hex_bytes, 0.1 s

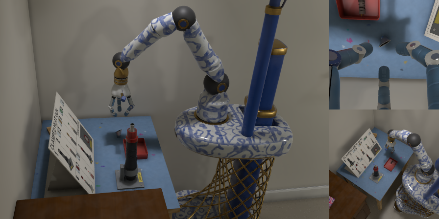R -143 859 1468, 0 100 0, -96 0 28, 38, tips 0 -27 147, 24 14 147, -24 13 147. Base. Camera 1026, 3 49 87, 100 -7 0

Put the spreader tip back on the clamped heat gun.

78382F9027F780C650BAF800800800800800800800800800800800800
